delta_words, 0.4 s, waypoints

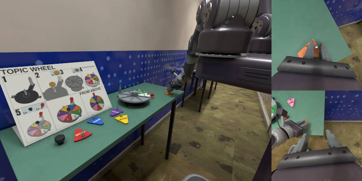R 439 175 1033, -55 78 28, 45 0 89, 62. L 290 331 1015, -26 71 65, 93 0 38, 22. Base. Camera 361, 1 32 95, 100 -3 0

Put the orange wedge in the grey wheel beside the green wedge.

R right 0 tipaway 0 L left 2 up 8 tipaway 0 close 22 B500500500
